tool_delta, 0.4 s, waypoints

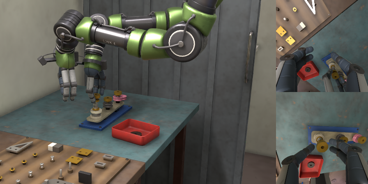R -137 446 1379, 4 98 18, 25 -19 95, 38, tips 0 -28 146, 12 27 147, -12 27 147. L -221 407 1266, 0 100 0, -41 0 91, 46, tips 0 32 146, 12 -31 146, -12 -31 147. Base. Camera 560, 1 30 95, 100 -2 0

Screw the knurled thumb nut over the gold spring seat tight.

R498501499501523375500t500500500i500500500m500501500 L500500500500500500499t500500500i500500500m500500500 B500500500
